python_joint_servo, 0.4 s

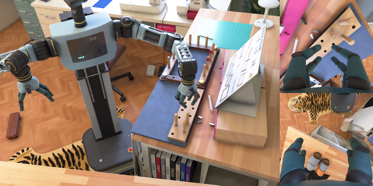R joints 115 69 -87 111 109 -111 -44, 401 -301 1218, 0 0 -100, 0 100 0, 112, tips 19 -66 131, 19 66 131, -19 66 131, -19 -66 131. L joints 70 50 -55 73 -108 105 -70, 552 367 1061, -1 1 -100, 4 -100 -1, 24, tips 18 20 131, 19 -20 131, -19 -20 131, -19 20 131. Torso joints 768. Base. Camera 1402 -99 2049, -70 19 -69, 34 94 -9
right.servo_j([2.007, 1.203, -1.513, 1.934, 1.896, -1.943, -0.774])
right.gripper.move(0.112)
right.move_thumb(0.019, -0.066, 0.131)
right.move_index(0.019, 0.066, 0.131)
right.move_middle(-0.019, 0.066, 0.131)
right.move_ring(-0.019, -0.066, 0.131)
left.servo_j([1.228, 0.868, -0.966, 1.283, -1.890, 1.829, -1.222])
left.gripper.move(0.024)
left.move_thumb(0.018, 0.020, 0.131)
left.move_index(0.019, -0.020, 0.131)
left.move_middle(-0.019, -0.020, 0.131)
left.move_ring(-0.019, 0.020, 0.131)
torso.move(0.768)
base.move(0.000, 0.000, 0.000)

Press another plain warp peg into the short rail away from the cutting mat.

right.servo_j([2.007, 1.204, -1.513, 1.935, 1.898, -1.943, -0.773])
left.servo_j([1.266, 0.775, -0.985, 1.188, -1.920, 1.814, -1.229])
left.move_middle(-0.019, -0.021, 0.132)
